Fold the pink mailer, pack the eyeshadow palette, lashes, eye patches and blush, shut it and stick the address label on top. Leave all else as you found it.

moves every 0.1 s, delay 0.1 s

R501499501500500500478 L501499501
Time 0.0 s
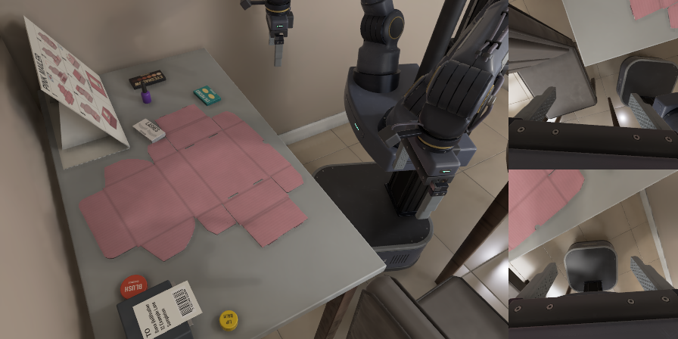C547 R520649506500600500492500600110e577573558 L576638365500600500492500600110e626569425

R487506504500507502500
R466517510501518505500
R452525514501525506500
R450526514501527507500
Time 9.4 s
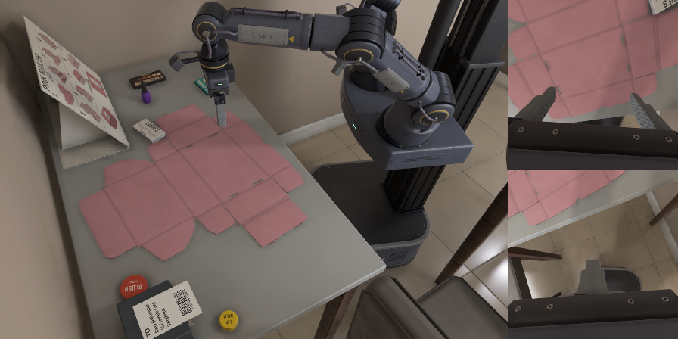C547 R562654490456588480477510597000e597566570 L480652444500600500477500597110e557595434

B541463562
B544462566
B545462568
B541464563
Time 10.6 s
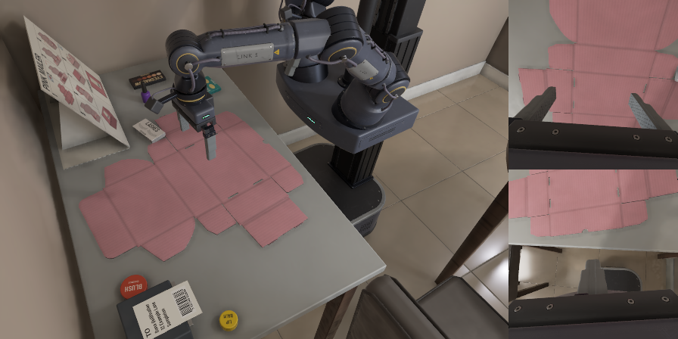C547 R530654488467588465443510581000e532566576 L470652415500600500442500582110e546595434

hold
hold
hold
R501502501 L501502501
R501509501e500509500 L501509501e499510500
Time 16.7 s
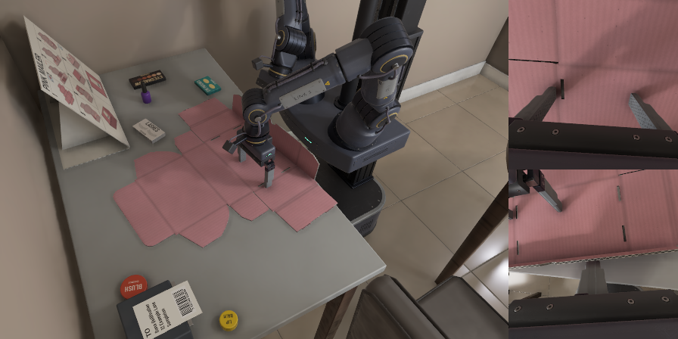C547 R510684476468588465442510581000e527590561 L504697431499600500442500581110e573601436

R481512486
R489508492
R496503497
hold
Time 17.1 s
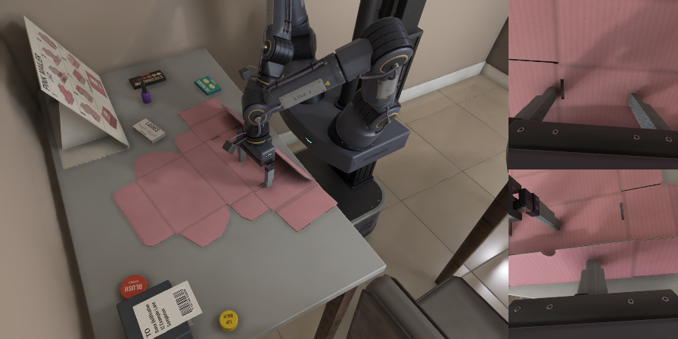C547 R502688470468588465441511580000e524591554 L504697431499600500442500581110e573601436

hold
hold
R506482508
R512467517499503500500
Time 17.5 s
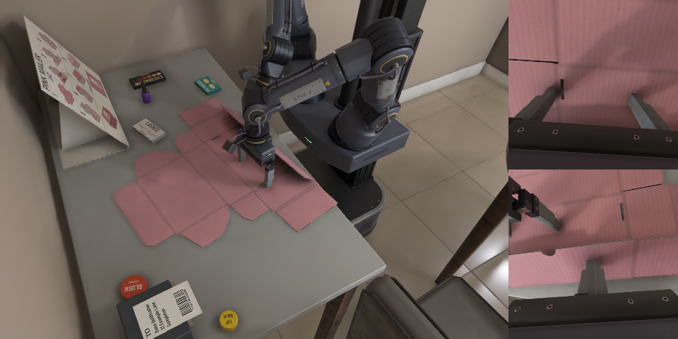C547 R502688470468588465441510580000e524591554 L504697431499600500442500581110e573601436

R509470518498512500500
R502482514497520499540
R498487513495524498500
R496488514495525498500 L503507500500499500500
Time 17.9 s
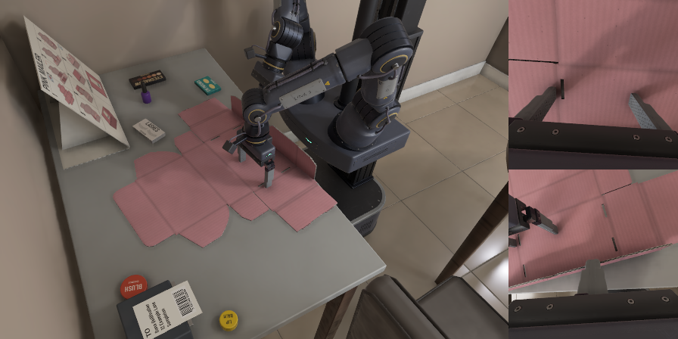C547 R505676478461587470464516592000e529589566 L504697431499600500441500581110e573601436

R496491513496523499500 L503493499498490502500
R497492512497519499500 L505476497496479505460
R497493513497518499500 L508464495495475508460
R498495513496518499500 L513464492495474507460
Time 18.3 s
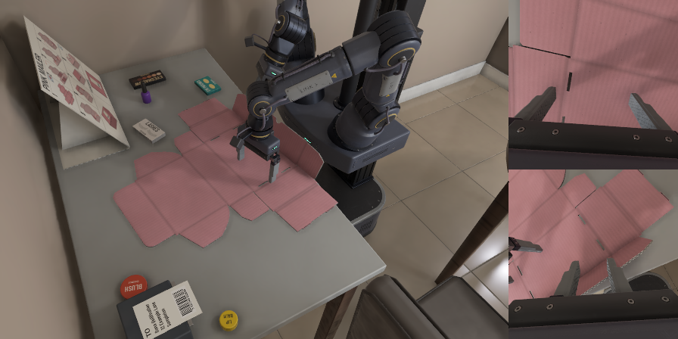C547 R503673483455586477492521597040e530589567 L506691430495600495426499567110e577599438

R497497513496518499500 L518468488495474507500
R497497513497519499500 L523471486495474507460
R497498514497519499500 L526473487494474507460
R497499514496518499500 L528477489494473507470
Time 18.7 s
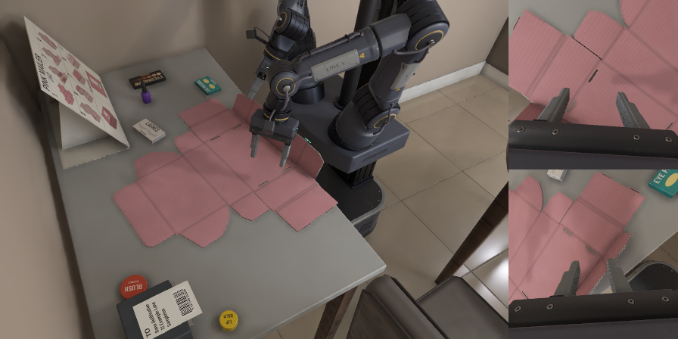C547 R501671488451586486520526594040e531589568 L514677425488598484406494533070e592594445

R497501514496518498500 L529483494495474507500
R497502514497519498500 L531488499495474507500
R497503514497518499500 L532495505495474507500
R498503514497518499500 L534500510494474507500
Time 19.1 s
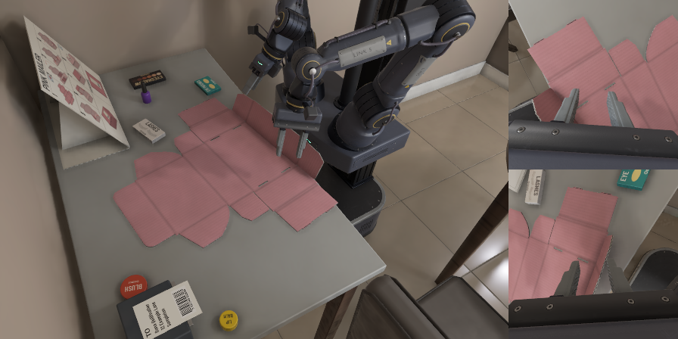C547 R500672494451587496546530583040e531589569 L527670422486595471401484495040e608593450

R498503515497518499500 L536504515494473507500
R498504514496518499500 L536506517495474507500
R498504515496519499500 L536508518495473507500
R498504514497517499500 L534508517496475506500
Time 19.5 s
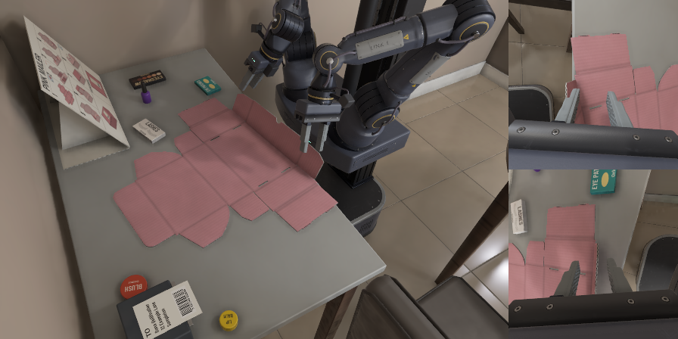C547 R499673500452588505568534565040e532589569 L543672429490590458413471459040e622595455

R498502509498510499500 L521505511497485504500
L507501504499495501500
hold
hold
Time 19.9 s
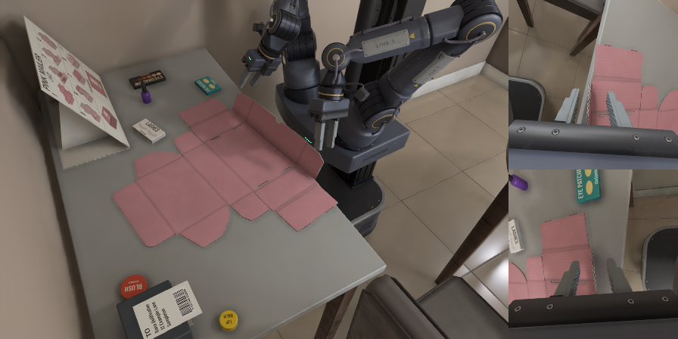C547 R498674503454588508576534555040e531589569 L550674432494588453424465445040e628596457

R501500500
hold
L500500501
L499501502
hold
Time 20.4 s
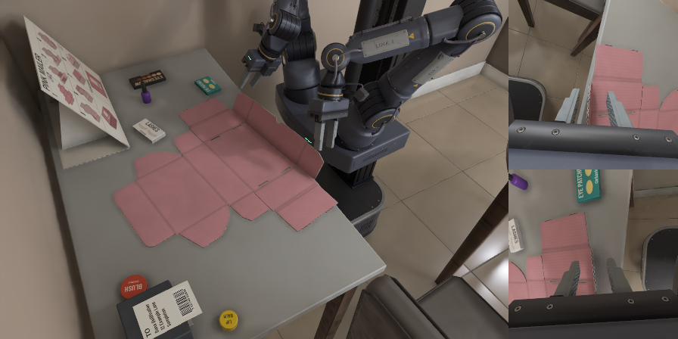C547 R498674503454588508576534556040e531589569 L550674432494588453424466445040e627596457

hold
hold
R495514498497499504500 L499513500497499504500
R490526496495498507460 L496526500495498507460
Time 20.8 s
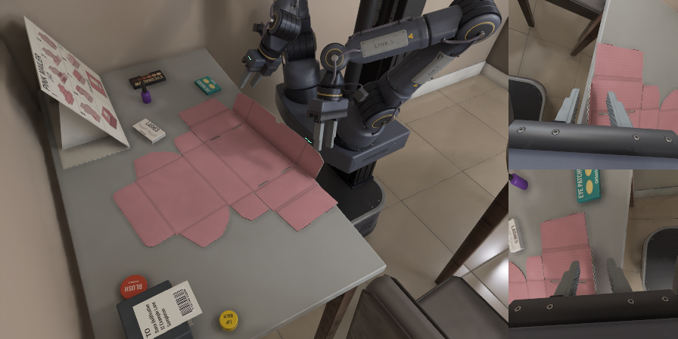C547 R498675503453588508575535556040e531589569 L550675432493588453424465445040e627596457

R491524496496498505500 L495524499496498505500
R494515498 L496514499
R498507499 L498507499
hold
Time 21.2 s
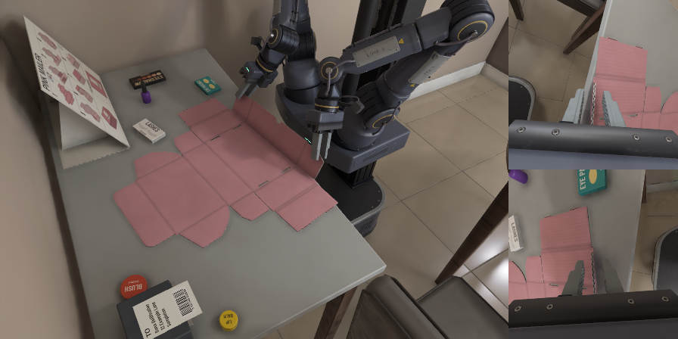C547 R494684502448585503572542555019e531589564 L548684432490585449428458445020e621595455

hold
R500499500501499500500 L500498500500502500500
R496497496505490501500 L495496497498511496500
R492495492509481502500 L489494494496520491500
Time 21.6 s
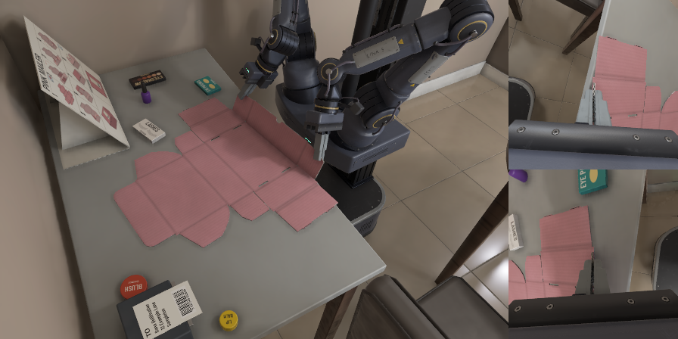C547 R494684501448585503570541558002e531589563 L547684431489585448426458448002e621594455

R490495489511477502500 L486494493496524490500
R491495488511476502500 L485495493496526490500
R493495488510476502500 L484495495496526490500
R494496487510476501500 L484496496497525491500
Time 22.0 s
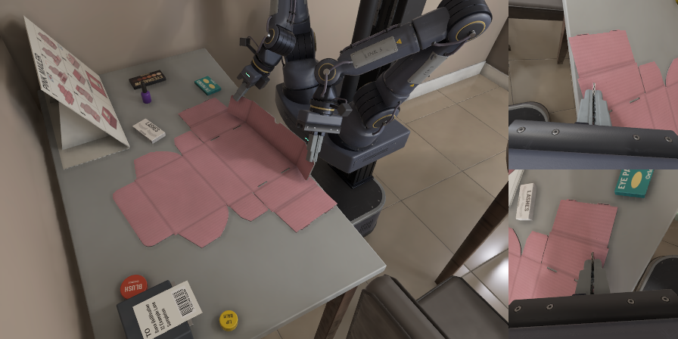C547 R490682496446584498544531584002e530589562 L541682428483584448407469481002e619594455

R494497486510475501500 L484496498497526491500
R495498485509475501500 L484497499497527491500
R497498486508475500500 L484498500498526492500
R498499486508475500500 L484499501499526492500
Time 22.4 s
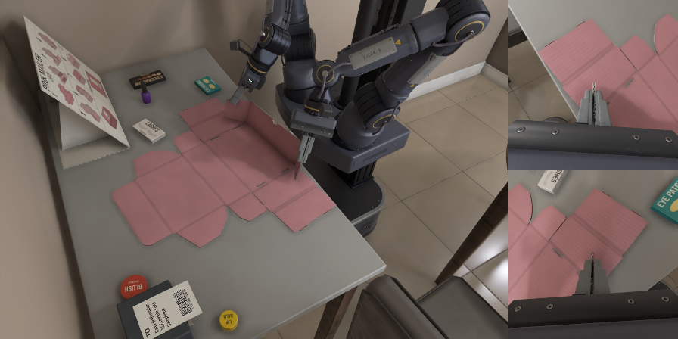C547 R488681490447584490509517598002e528590562 L534681426474584453404483521002e618594454

R499500486508475500500 L484499502499526492500
R500500486507475499500 L485500504499526492500
R501501486506475499500 L486500505499527493500
R502501486506475499500 L487501506500527493500
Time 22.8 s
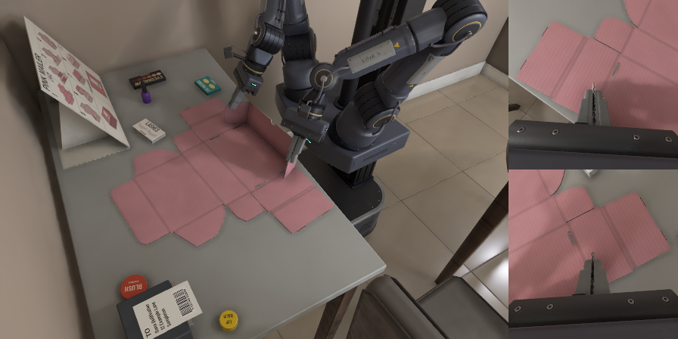C547 R487681484455587481471506596002e525590562 L527681427467587463418494558002e616593453

R504501486506474499500 L488501507500527494500
R505501487505474499500 L489501509500527495500
R507501489503475500500 L491500510499526496500
R509500491502475501500 L493499511498527497500
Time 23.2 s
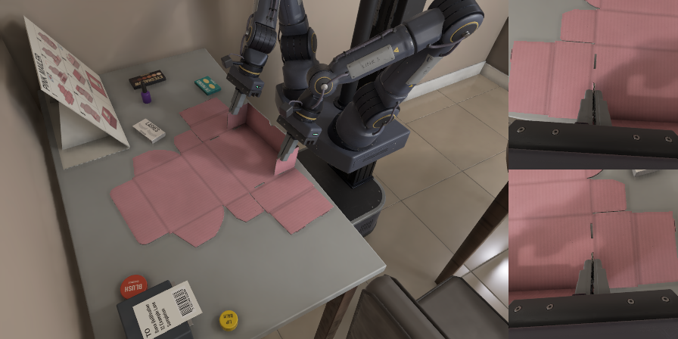C547 R489681478465590473437499577002e521591561 L522682430462590477448500586002e613593452

R511500492502474502500 L495499512497528498500
R511500493502475502500 L496500512498527499500
R511500494502475502500 L497500512498526498500
R512500495502475501500 L498500512497526498500
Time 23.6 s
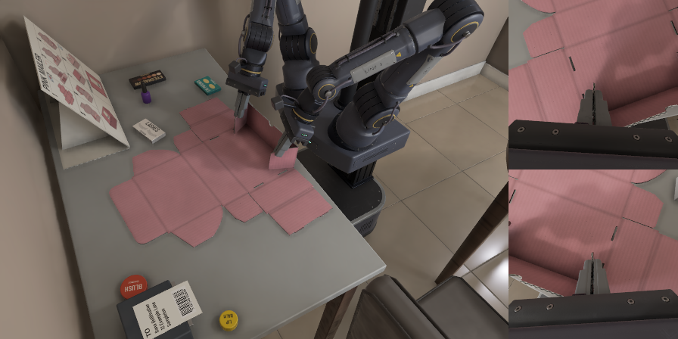C547 R493681474476590464412495547002e518592563 L519682435458590491487504599002e613593452

R512500496502475501500 L500500513497527498500
R513501497502474502500 L502500513497528498500
R513501498502474502500 L503501512497527498500
R513501500502475502500 L504501511498527498500
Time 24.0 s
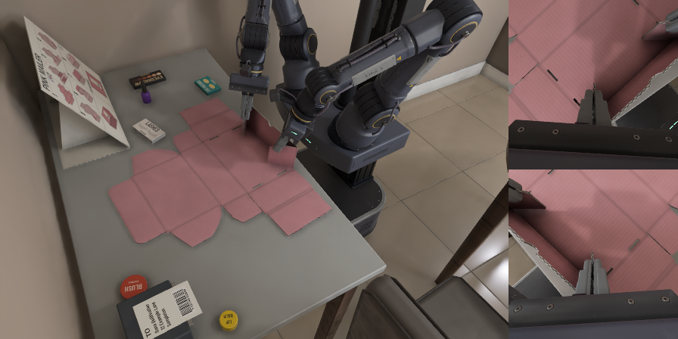C547 R498682472489591460401492510002e514594565 L519682440459591504528508596002e612593452

R513501501502474502500 L505501511498528498500
R512501502502476501500 L506500510497525499500
R507500502501485501500 L504500506498516499500
R503500501
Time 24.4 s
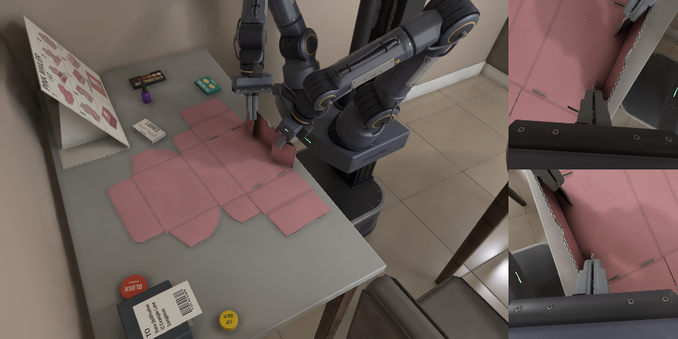C547 R503682472501592461404490474002e510596566 L521682444465592516562510578002e610593451

R501500501501499500500
R501500501
hold
L501499501
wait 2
L502499501
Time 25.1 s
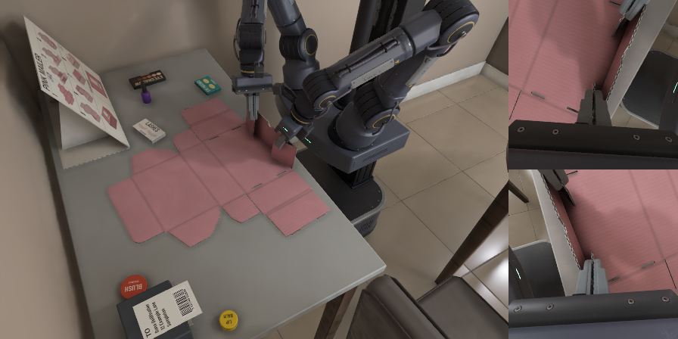C547 R503682472501592462404490472002e510596566 L521683445465592517563510577002e610593451

hold
hold
hold
R498500501498507501516 L499498498499493502516
R495499501496515502500 L498497495499485504500
